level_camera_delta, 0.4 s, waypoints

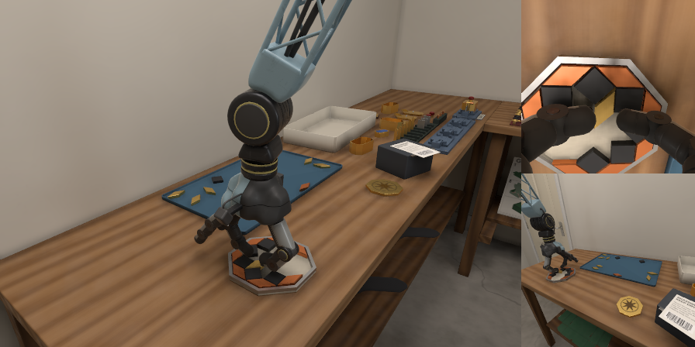R -16 416 553, -5 100 5, -78 -7 62, 18, tips 0 -24 158, 30 116 164, 0 18 160, -30 116 164. Camera 445, -1 41 91, 100 2 0

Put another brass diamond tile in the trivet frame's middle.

R474469564500475499518t500493500i500508493m500510500r500508494
